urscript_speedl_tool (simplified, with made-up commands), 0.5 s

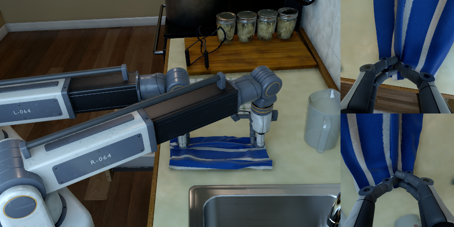R 215 756 807, 3 99 15, 4 -15 99, 0, tips 0 -5 143, 12 3 144, -12 7 145. L -9 756 818, 2 99 13, -3 13 -99, 0, tips 0 4 143, 12 -7 146, -12 -5 145. Camera 1693, -4 61 79, 100 7 0

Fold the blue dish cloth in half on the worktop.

right: speedl(in_tool([0.000, -0.002, 0.009, 0.00, 0.00, 0.00]), a=5)
right: rq_move(255)
right: set_thumb([0.000, 0.000, 0.000])
right: set_index([0.000, 0.000, 0.000])
right: set_middle([0.000, 0.000, 0.000])
left: speedl(in_tool([0.000, 0.001, 0.004, 0.00, 0.00, 0.00]), a=5)
left: rq_move(255)
left: set_thumb([0.000, 0.000, 0.000])
left: set_index([0.000, 0.000, 0.000])
left: set_middle([0.000, 0.000, 0.000])
